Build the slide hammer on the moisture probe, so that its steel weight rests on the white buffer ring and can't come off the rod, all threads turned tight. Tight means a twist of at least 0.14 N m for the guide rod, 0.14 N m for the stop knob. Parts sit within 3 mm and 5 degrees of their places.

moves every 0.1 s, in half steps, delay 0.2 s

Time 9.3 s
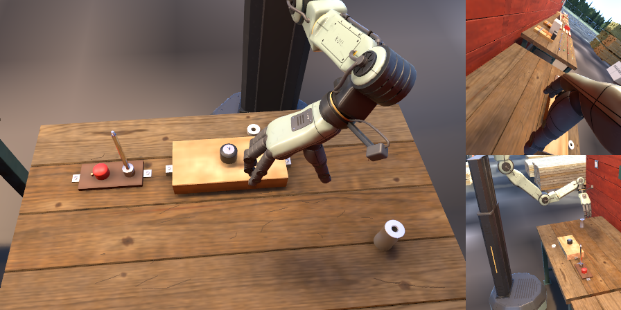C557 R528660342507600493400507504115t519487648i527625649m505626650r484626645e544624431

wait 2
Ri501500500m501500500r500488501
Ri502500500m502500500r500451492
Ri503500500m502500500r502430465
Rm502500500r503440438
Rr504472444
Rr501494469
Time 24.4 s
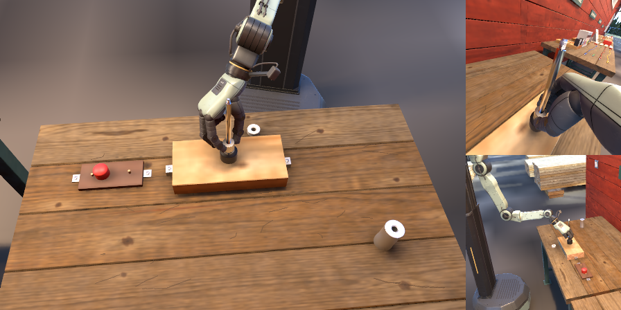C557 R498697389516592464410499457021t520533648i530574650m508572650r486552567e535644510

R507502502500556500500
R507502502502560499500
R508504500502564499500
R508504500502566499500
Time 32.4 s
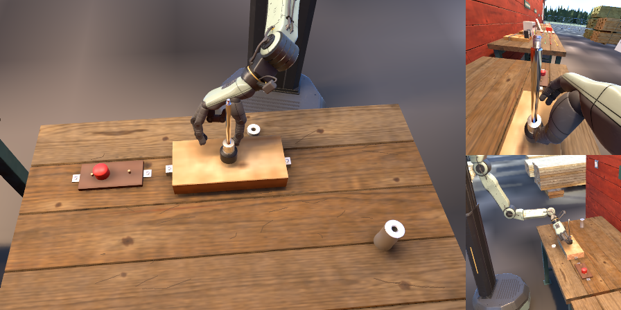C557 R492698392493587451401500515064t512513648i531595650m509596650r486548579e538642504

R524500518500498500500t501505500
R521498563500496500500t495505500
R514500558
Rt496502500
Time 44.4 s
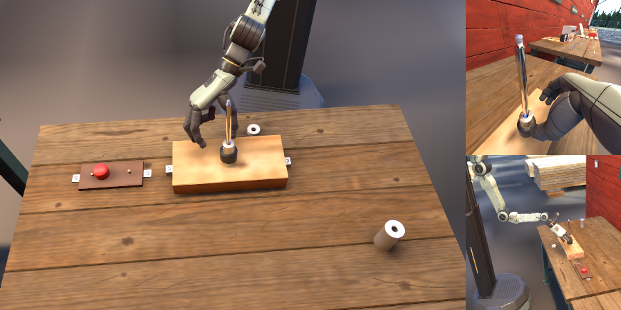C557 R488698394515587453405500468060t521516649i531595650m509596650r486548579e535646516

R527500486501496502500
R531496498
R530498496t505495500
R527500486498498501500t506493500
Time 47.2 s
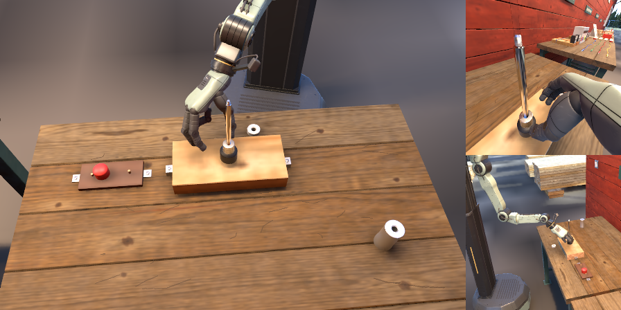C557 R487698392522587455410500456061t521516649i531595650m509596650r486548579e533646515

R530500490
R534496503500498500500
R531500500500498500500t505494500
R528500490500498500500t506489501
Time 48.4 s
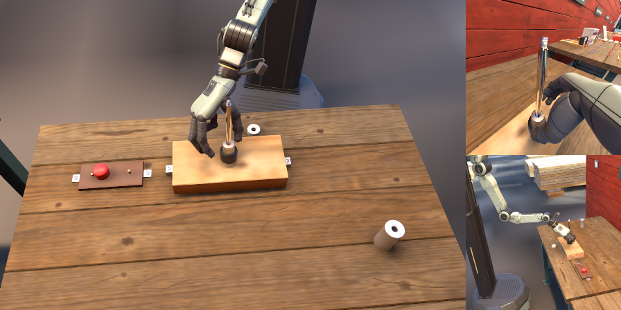C557 R495698390524587457413499450069t522507649i531595650m509596650r486548579e533645513

R489500505t493513500
R494504502
Rt497505500
R506498498t499500500i500498500m500498500
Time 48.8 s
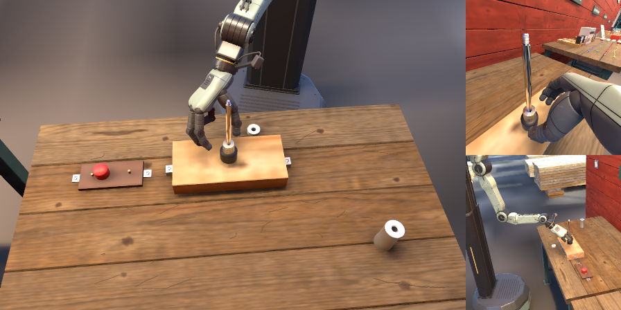C557 R493698394524587457413500451065t523512649i531595650m509596650r486548579e534647517

R512500492t499503500i500495500m500495500
R518502483t499504500
R523502477i500495500m500495500
R523500479t500505500i500495500m500495500
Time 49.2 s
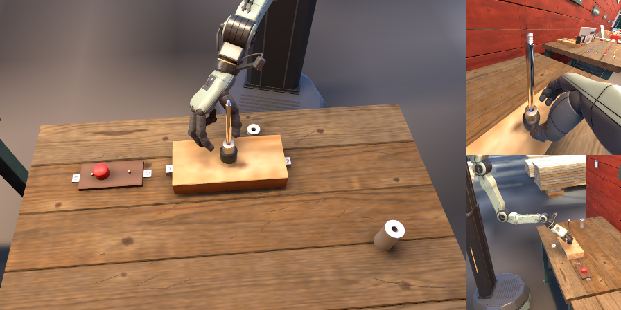C557 R494699393524587457413500451057t520516649i531592650m508593650r486548579e534646517

R516500490t500504500i500495500m500495500
R506500498t500505500i500495500m500495500
Rt500505500i500495500m500495500
Rt500505500i500495500m500495500
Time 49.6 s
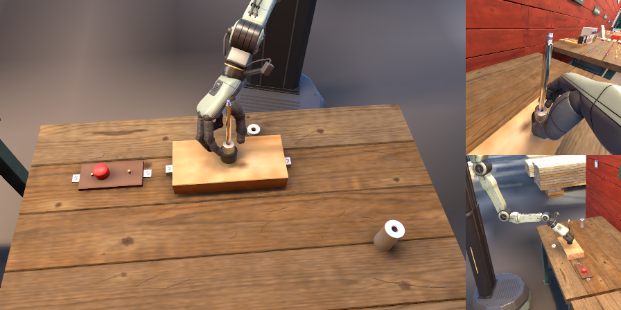C557 R498699389524587457413500451046t519522649i531586650m508587650r486548579e534646514

Rt500505500i500495500m500495500
Rt500505500i500495500m500495500
Rt500506500i500495500m500495500
Rt500506500i500495500m500495500
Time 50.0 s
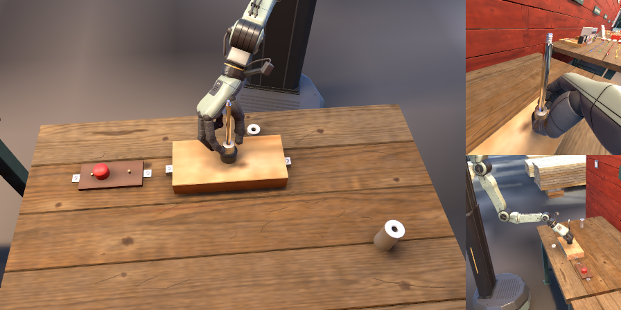C557 R498699389524587457413500451034t520528649i531580650m508581650r486548579e534646515

Rt500506500i500499500m500495500
R500500500t500506500m500500499
Rt500505499i499496499m500497499
Rt501514496i499491498m499493497r500501497
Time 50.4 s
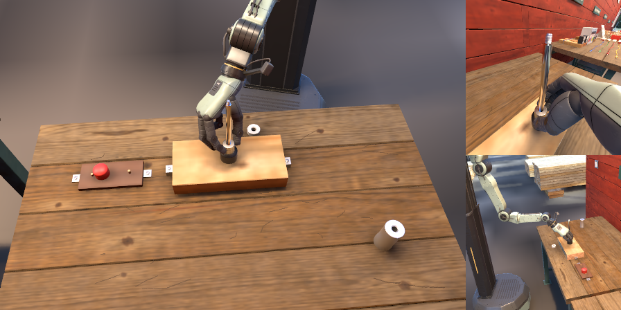C557 R498699389524587457413500451025t520533649i531578650m508576650r486548579e534646514

Rt502522493i498486496m499488496r500500496
Rt502524492i498486496m499488495
Rt502525492i498485496m500489496r500500497
Rr500500497
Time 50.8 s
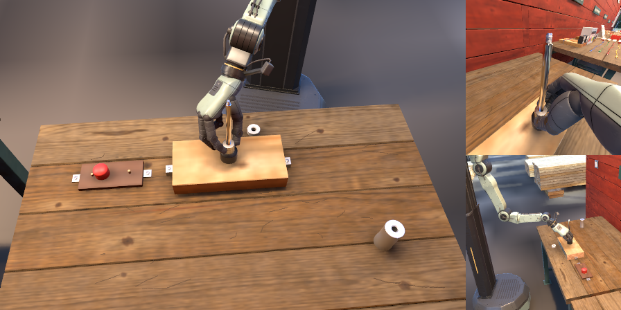C557 R498699389524587457413500451022t520535649i531576650m508575649r486549577e534646514

Rr500500497
Rr500501497
Rr500501497
hold
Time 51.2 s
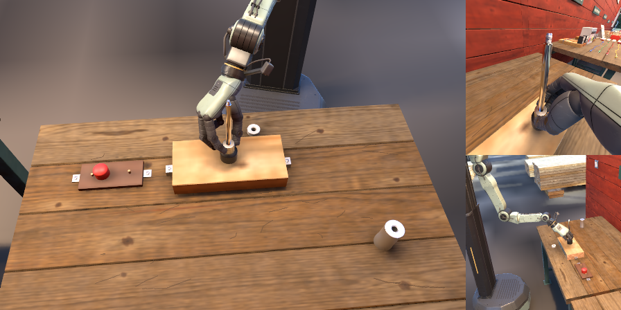C557 R498699390524587457413500451021t520535649i532576651m508575650r486549573e534646514

Rr500501497
hold
hold
Ri497486495r500502499
R501500498
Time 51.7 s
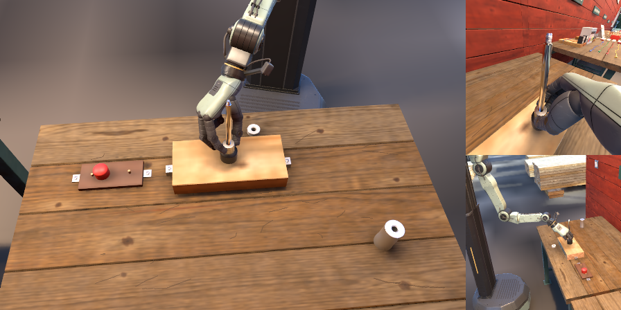C557 R498699390524587457413500452021t520535649i532576651m508575650r486550569e534646514

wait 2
R504502499500516500500
R504502499500534500500
R506502500500544500500
R506502500500548500500
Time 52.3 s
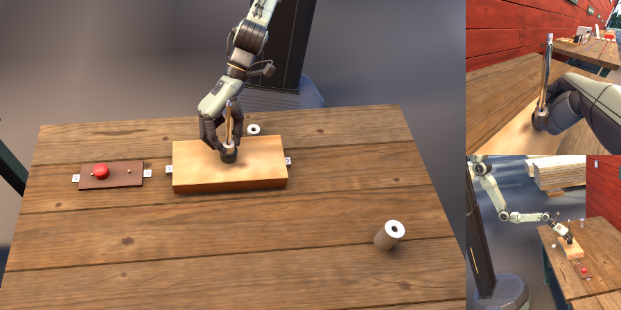C557 R498699389520587455409500459021t518535649i531575650m508575650r486552568e535646514

R504502501500550500500
R504502501500556500500t510522493m499486494
R504502501500560500500
R504502499500560500500
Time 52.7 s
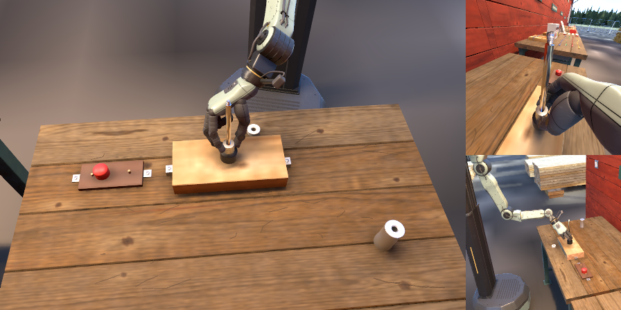C557 R499699389503587450400500494020t513537648i531575650m509576650r486552568e538645510

R505502497502554499500t513522493i497486495
R504502493502546499500t514523493i497485495m499490496
R502502493500536500500
R501500496501528502500t518521494m499488495
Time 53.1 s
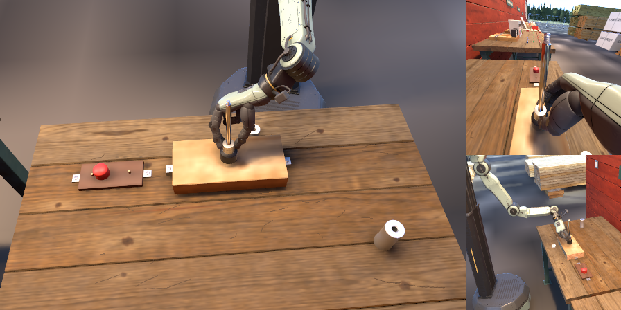C557 R499699390485587452405500531018t512538647i531575650m509574650r486552568e541639496

R498500492500518500500
R495500491500510500500t519521494i497484494m499491496
hold
R495500491
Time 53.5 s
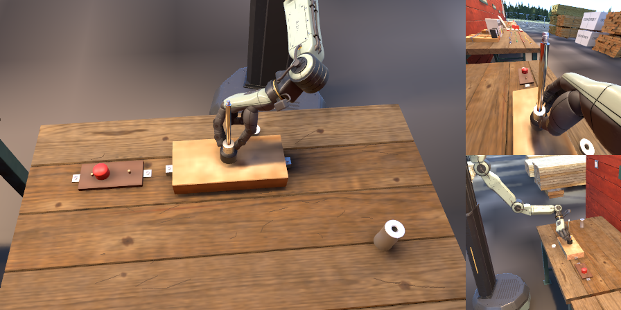C557 R499699390474587457413499550016t511539647i531576650m508573649r486552568e543634487

Rt520521493i497483494
Rt511512497i498491497m500496498
Rt501501500i500499500m500499500
Rt500499500i500501500m500501500
R495500489499500498500t500499500
Rt502499500i500501500m500502500
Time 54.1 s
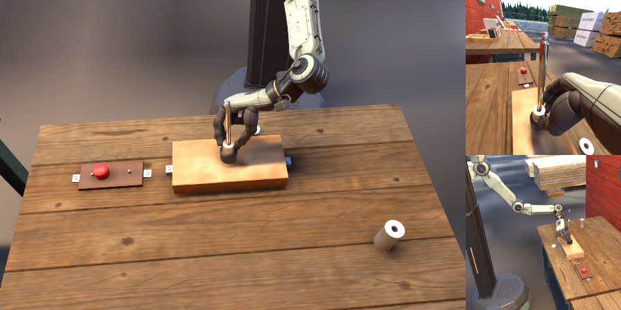C557 R499699390474587457414499551017t511538647i531577651m508572649r486552568e543633486

R497502495i500501500
Rt503497500i500504500m500504500
Rt507492501i500507500m500510500r500498505
R502494506t509487501i500510499m501516500r500497508
